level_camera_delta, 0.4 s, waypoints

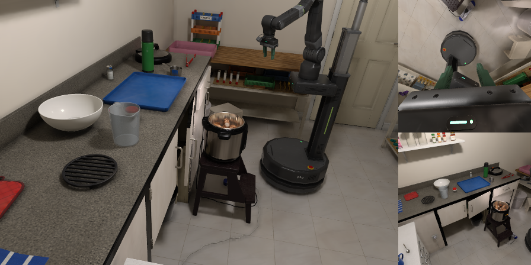R 487 513 1925, 19 97 15, -62 0 78, 52. Base. Camera 1640, 3 50 86, 100 -6 0

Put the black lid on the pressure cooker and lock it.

R500501500 B522423501
